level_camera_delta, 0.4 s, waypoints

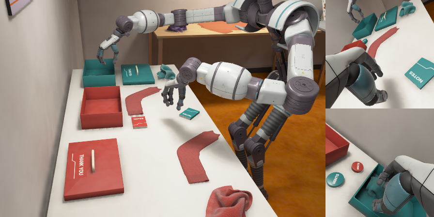R -324 634 1805, 2 100 2, -95 3 -31, 42, tips 21 27 153, 30 89 154, 5 89 155. L 71 679 1324, -1 100 0, 64 1 -76, 41, tips 21 -28 154, 30 -88 155, 6 -89 155. Base. Camera 789, 1 47 88, 100 -2 0

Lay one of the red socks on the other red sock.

R645516452498472501502t500499500i500501500m500501500 L400484553500527500500t500500500i500501500m500500500
